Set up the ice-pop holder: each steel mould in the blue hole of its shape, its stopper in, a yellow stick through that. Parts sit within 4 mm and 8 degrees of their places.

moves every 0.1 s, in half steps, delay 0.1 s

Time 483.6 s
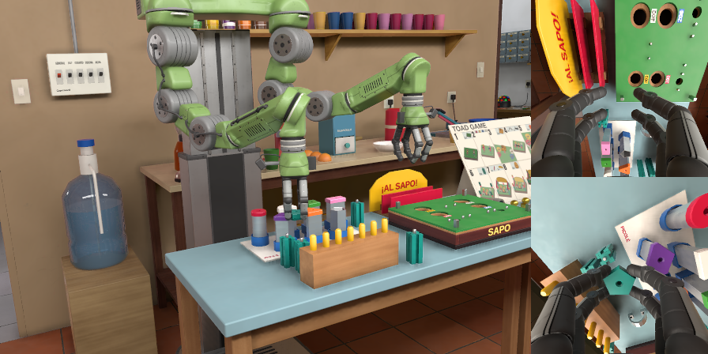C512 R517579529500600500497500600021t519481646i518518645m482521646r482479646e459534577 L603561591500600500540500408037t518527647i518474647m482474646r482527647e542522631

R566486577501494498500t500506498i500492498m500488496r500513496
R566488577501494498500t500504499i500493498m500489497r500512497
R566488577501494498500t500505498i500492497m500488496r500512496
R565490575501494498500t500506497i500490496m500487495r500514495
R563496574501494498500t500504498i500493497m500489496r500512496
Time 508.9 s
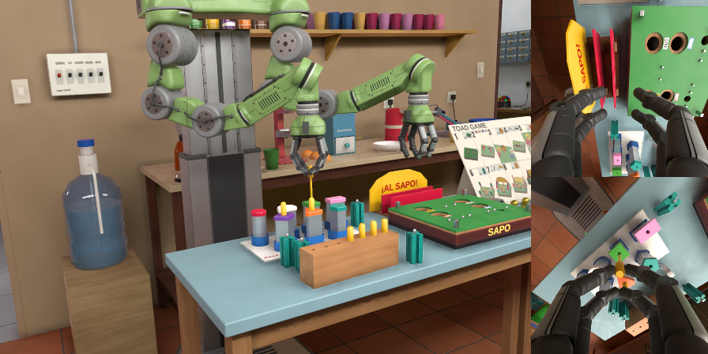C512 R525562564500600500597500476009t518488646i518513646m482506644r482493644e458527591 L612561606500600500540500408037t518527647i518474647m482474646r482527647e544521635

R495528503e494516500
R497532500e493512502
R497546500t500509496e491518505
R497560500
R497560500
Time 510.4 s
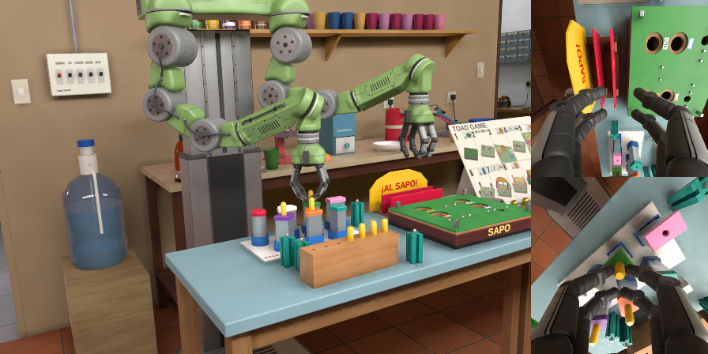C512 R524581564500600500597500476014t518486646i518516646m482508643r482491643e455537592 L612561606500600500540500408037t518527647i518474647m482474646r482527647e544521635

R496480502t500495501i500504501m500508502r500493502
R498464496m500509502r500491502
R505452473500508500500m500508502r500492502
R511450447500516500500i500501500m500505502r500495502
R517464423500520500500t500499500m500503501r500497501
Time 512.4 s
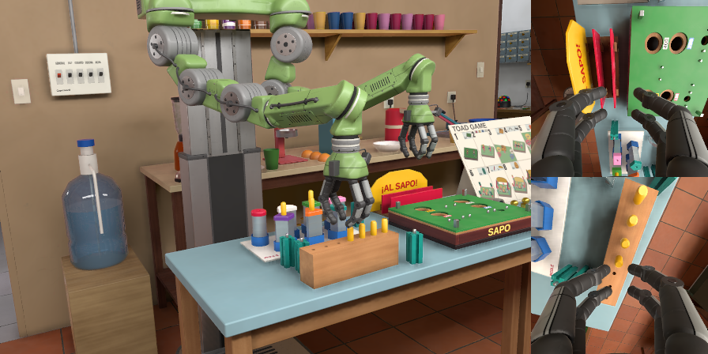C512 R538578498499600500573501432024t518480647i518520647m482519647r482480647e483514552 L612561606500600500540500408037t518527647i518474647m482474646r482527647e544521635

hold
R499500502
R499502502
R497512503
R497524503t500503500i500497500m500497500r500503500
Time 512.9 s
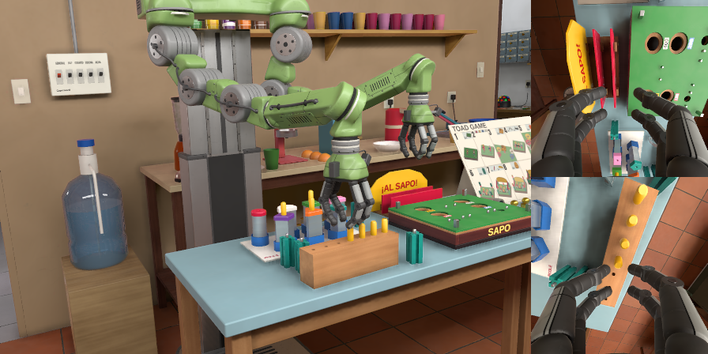C512 R538578498499600500573500432024t518480647i518520647m482519647r482480647e483514552 L612561606500600500540500408037t518527647i518474647m482474646r482527647e544521635

R496532502t500505500i500495500m500495500r500505500
R496530502t500505500i500495500
R496520502t500505500i500495500m500495500r500505500
R497506500t500505500i500495500m500495500r500505500
R497500500t500503499i500495499m500495499r500505499
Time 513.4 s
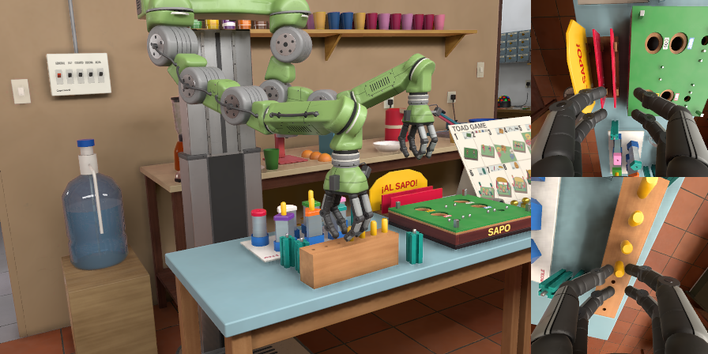C512 R538586498499600500573500432012t518486647i518514647m482513647r482486647e483515552 L612561606500600500540500408037t518527647i518474647m482474646r482527647e544521635

Rt500506497i500491496m500492496r500508496
R496498502t500507496i500490495m500492496r500508496
R496494502t500508497i500489496m500493497r500507497
R497476503
R497456503
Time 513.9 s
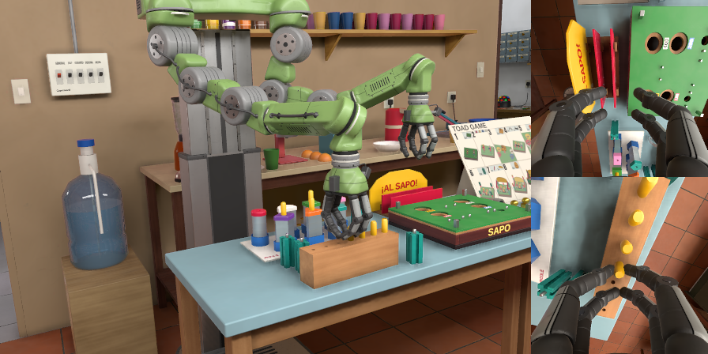C512 R538585498499600500573500432010t518487646i518513646m482506644r482493644e483515552 L612561606500600500540500408037t518527647i518474647m482474646r482527647e544521635

R496428502
R495408506
R497414534500498500500
R499432567502494501500
R498458592502492501500
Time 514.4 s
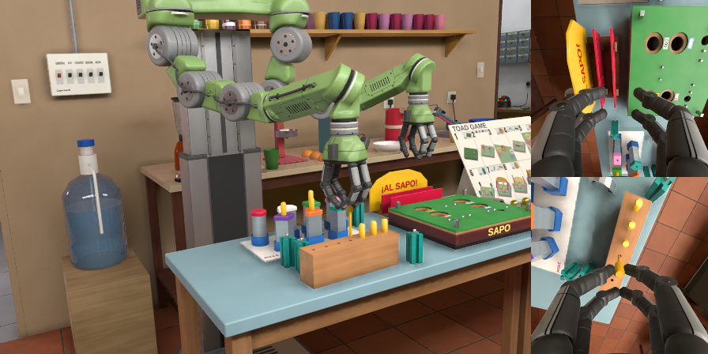C512 R538565503500600499574499433009t518487646i518513647m482506644r482493644e481514557 L612561606500600500540500408037t518527647i518474647m482474646r482527647e544521635

R501478605502490501500
R500490612502490501500
R500494612502492501500
R500496612502492501500e482510558 Le501502498
R500496612502490501500
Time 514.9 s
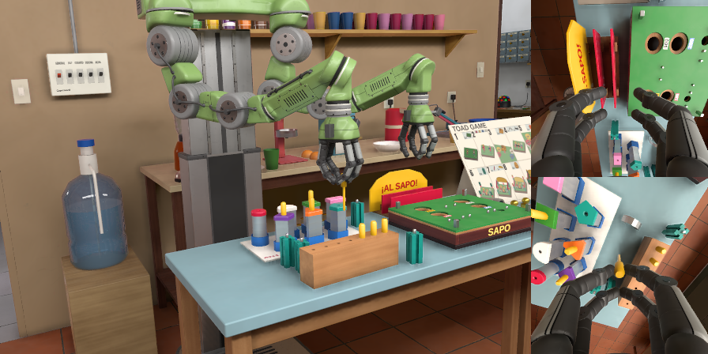C512 R540560531500600499579499439009t518487646i518513647m482506644r482493644e477520574 L612561606500600500540500408037t518527647i518474647m482474646r482527647e544521635

R500496612502490501500
R498496611502492501500
R500494612502492501500
R501496608502492501500
R498504590503492500500
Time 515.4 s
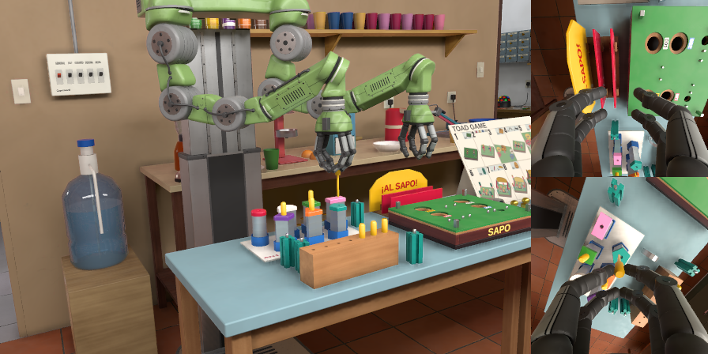C512 R541559564500600499584500446009t518487646i518513647m482506644r482493644e472523588 L612561606500600500540500408037t518527647i518474647m482474646r482527647e544521635

R499510567503494500500
R499512536
R498510512
hold
hold
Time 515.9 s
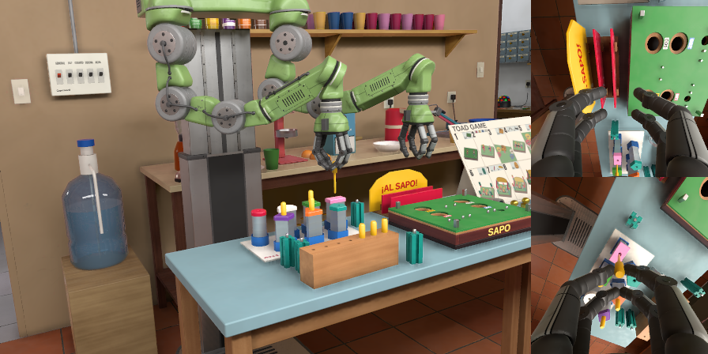C512 R542561573500600500586500448009t518487646i518513647m482506644r482493644e471525591 L612561606500600500540500408037t518527647i518474647m482474646r482527647e544521635

hold
hold
R494510500t500509497i500487495m500494498r500506498
R496520499i500486494m500493497
R498526499r500507497
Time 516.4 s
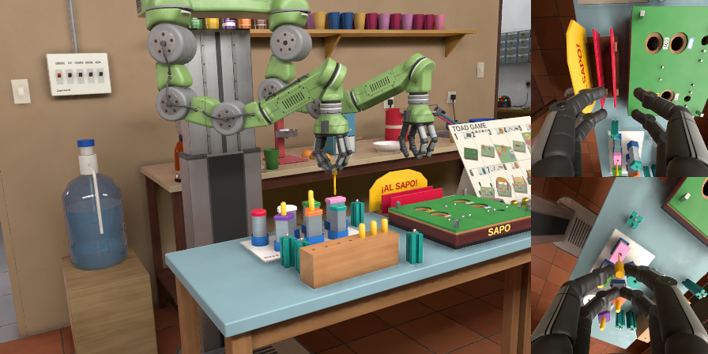C512 R541564573500600500586500449009t518487647i518513647m482506644r482494644e471527591 L612561606500600500540500408037t518527647i518474647m482474646r482527647e544521635

R498532499t500509496
R497546500
R496560502
R496560502
R497550503
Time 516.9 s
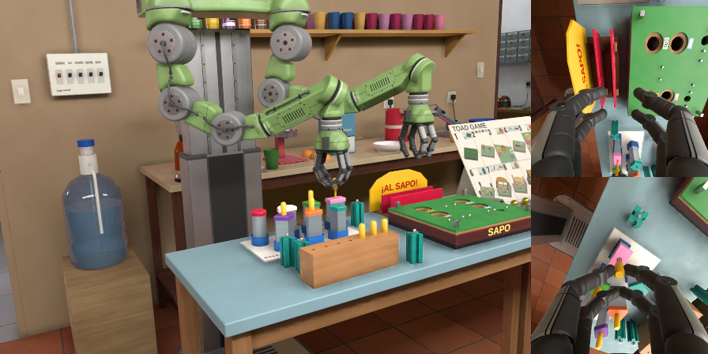C512 R542578573500600500586500448009t518487646i518513646m482506644r482494644e470535591 L612561606500600500540500408037t518527647i518474647m482474646r482527647e544521635

R497534503
R497518500t500507497i500490496m500495498r500505498
R494508500t500502499i500497499m500498499r500502499
R494506500t500499500i500501500m500501500r500499500
Ri500501500m500501500r500499500
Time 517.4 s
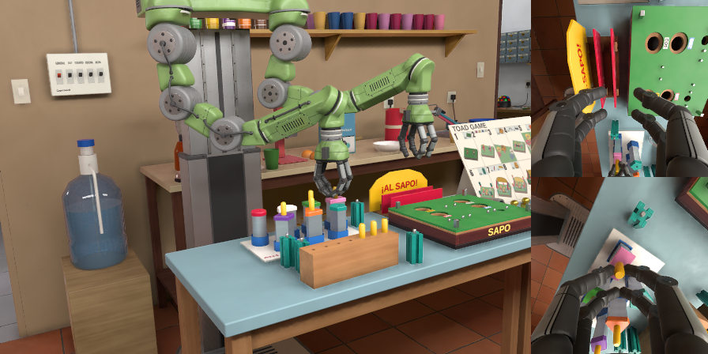C512 R542580573500600500586500448010t518487646i518513646m482507644r482493644e469537592 L612561606500600500540500408037t518527647i518474647m482474646r482527647e544521635

R497504500t500498500i500502500m500502500r500498500
Rt500498500m500502500r500498500
hold
Rt500497500i500503500m500503500r500497500e504508498 L496496499t500497500i500503500m500503500r500497500
Rt500496500i500504500m500508501r500492501 L487500487t500495500i500505500m500505500r500495500
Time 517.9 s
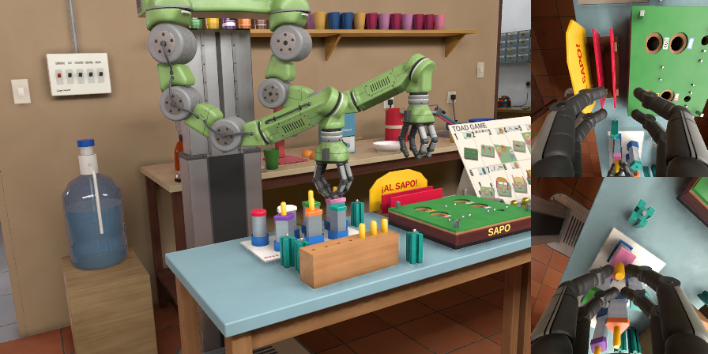C512 R541581573500600500586500448017t518483646i518516646m482510644r482490644e469538592 L612561605500600500540500408035t518526647i518475647m482475646r482525647e544522635

R497494500i500504501m500509502r500491502 L477502468500498500500t500495500r500495500
R498478499m500508502r500492502 L463506445500494500500t500497499i500504499m500504499r500496499
R494464498 L452508426500490500500t500490497i500514496m500514496r500486496
R474450484i500501500m500503501r500497501 L446508415500490500500t500497499i500505499m500505499r500495499
R453444466e490488497 L443510413498490499500t500492498i500511497m500511497r500488497e488508477
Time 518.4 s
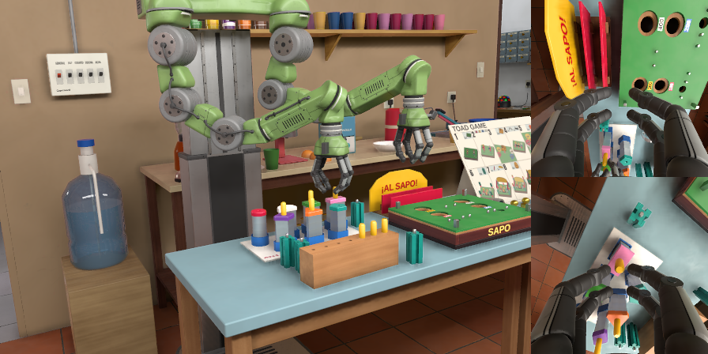C512 R540574571500600500586500448023t518481646i518520647m482519646r482481646e469535591 L602563590500600500545500411015t518516645i518486644m482486644r482514644e541525631

R433458452 L443510413498490499500t500505502i500493502m500493502r500507502
R422476440 L443510413499490502500i500493502r500507502
R415488434 L443508413499490502500
R415492434 L444510414497490500500
R415494434 L444510411497490500500
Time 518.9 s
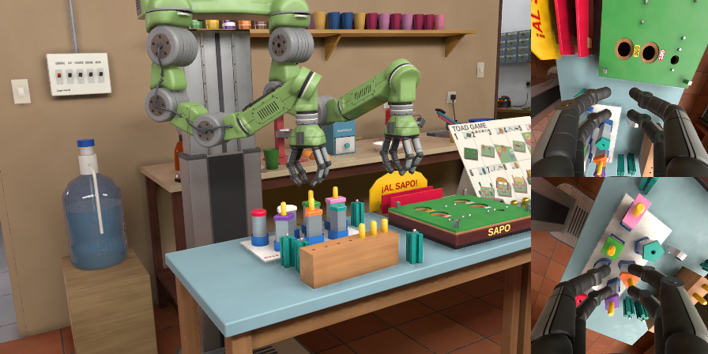C512 R519567556501600500586500448023t518481646i518520647m482519647r482480647e455533589 L586566566500600500553500415026t518521647i518480646m482479646r482520646e539527622

R416494432 L444510411498490499500
R416494432 L445510413498490499500
R415494434 L444510414499490502500
R415496434 L444510414499490502500
R416496432 L445510413497490500500
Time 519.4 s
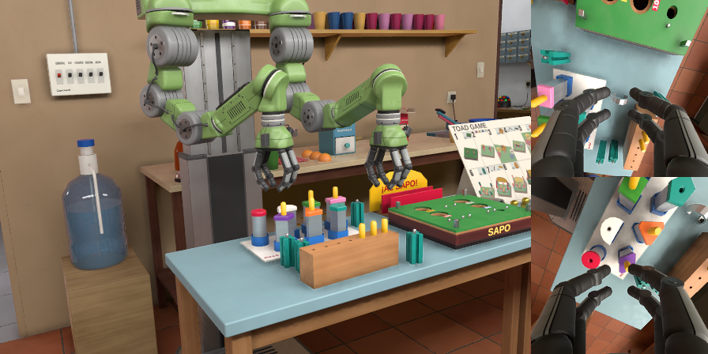C512 R494565536501600500586500448023t518481646i518520647m482519647r482480647e445531588 L569570540500600501562501422026t518521647i518479646m482479646r482521646e538529608

R416494432 L445508413497490500500
R416494435 L445508413497490500500
R416494435 L444510414497492500500
R415494437 L444510414497490500500
R413492442 L447508414498490499500
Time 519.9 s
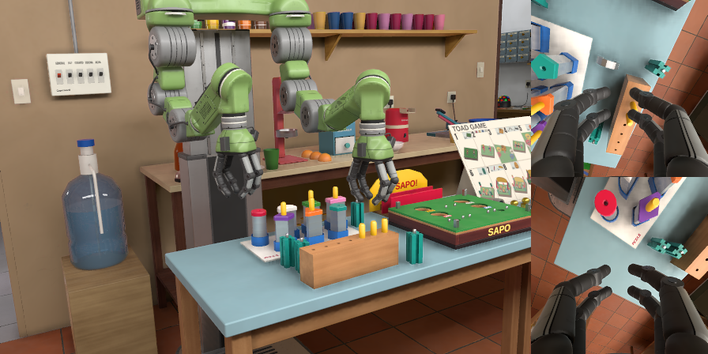C512 R474564520501600501586500448023t518481646i518520647m482519647r482480647e440528584 L555573518500600500568500427026t518521647i518479646m482479646r482521646e535526591

R410492448e492496488 L450510416498490499500e486452436
R405492457 L458514431497492500500
R400494466e478472495 L470518452496494502500e495482475
R401492472 L485516477
R401490472 L497510495
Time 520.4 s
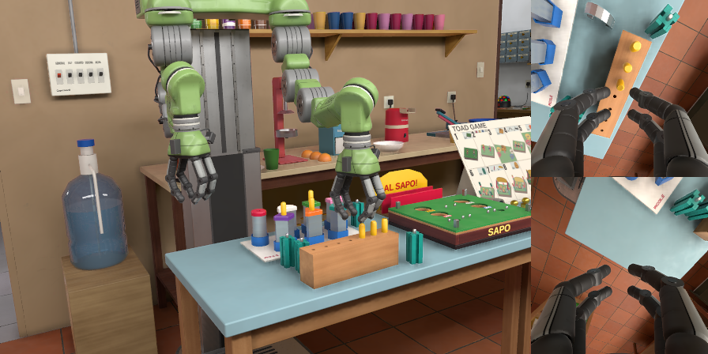C512 R445562508501600501586500448023t518481646i518520647m482519647r482480647e435523581 L545577502500600500573500432026t518521647i518479646m482479646r482521647e532518578

R404492472 L503504503498500499500
R410492474
R429494479
R455494486
R478496495 L502498504
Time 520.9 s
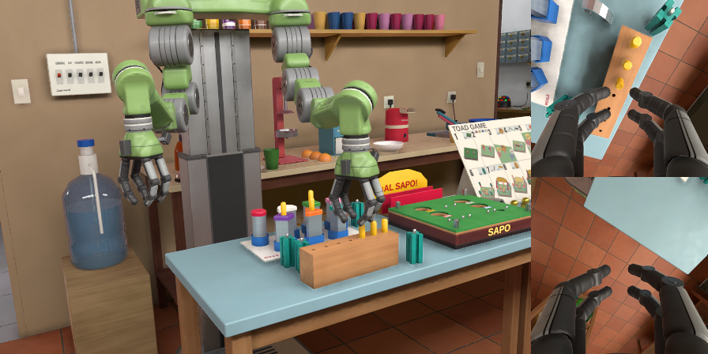C512 R425561502501600500586500448023t518481646i518520647m482519647r482480647e430521576 L545578502500600500573499432026t518521647i518479646m482479646r482521647e532518578

hold
hold
hold
hold
hold
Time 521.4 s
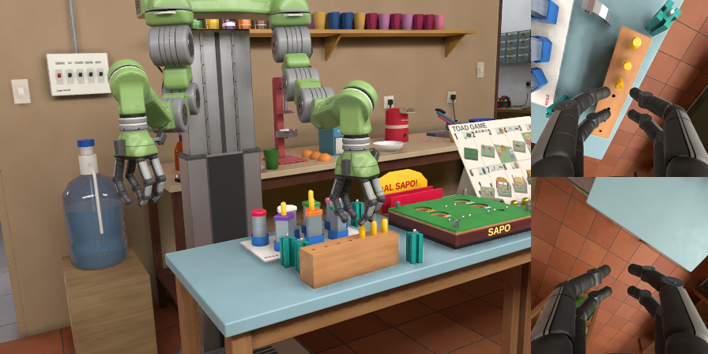C512 R425561502500600500586500448023t518481646i518520647m482519647r482480647e430521576 L545578502500600500573499432026t518521647i518479646m482479646r482521647e532519578

R502498501 L502498504
R503498503
hold
L502498504
hold
hold
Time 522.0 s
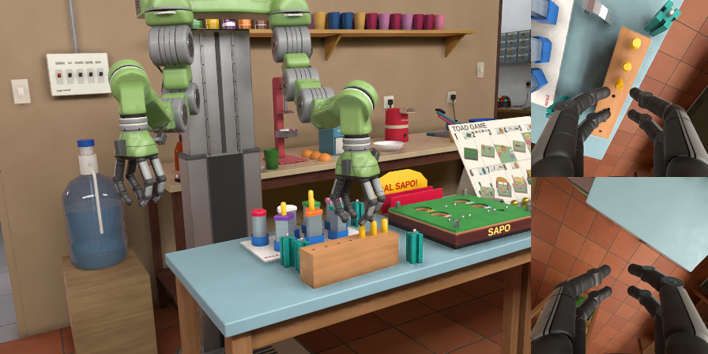C512 R426561502500600500586500448023t518481646i518520647m482519647r482480647e430521576 L545578502500600500573499432026t518521647i518479646m482479646r482521647e532519579

L502514504
L500528506t500497500i500502500m500502500r500497500
L500532506t500492500i500508500m500507500r500492500
L500528503t500499500i500502500m500501500r500498500
L502520504t500495498i500507498m500507498r500493498
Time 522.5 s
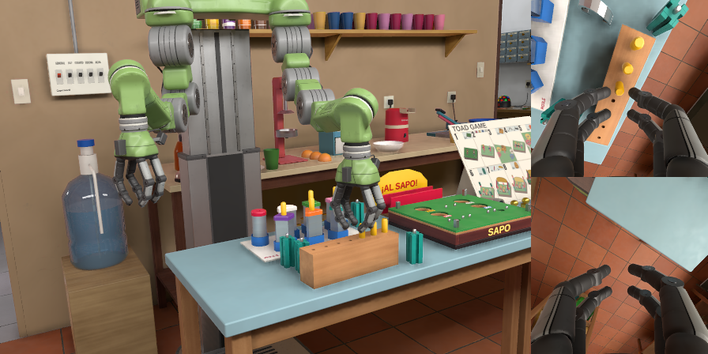C512 R426561502500600500586500448023t518481646i518520647m482519647r482480647e430521576 L546584502500600500573500432017t518516647i518484646m482483646r482516647e532520579

L502508504t500496500i500503500m500503500r500497500
Lt500496500i500504500r500496500
Lt500497501m500502501r500497501
Lt500502500i500498500m500503500
L500494503t500497499i500504499m500503499r500497499
